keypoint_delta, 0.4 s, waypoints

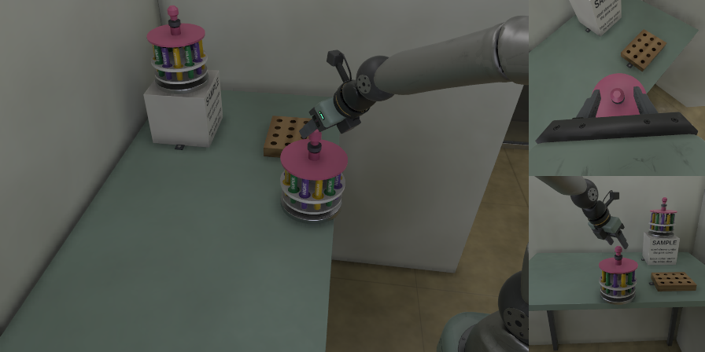R 105 542 848, -38 76 52, 81 0 59, 60. Base. Camera 767, -1 62 78, 100 2 0

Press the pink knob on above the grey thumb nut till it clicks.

R521451472499501499499501499
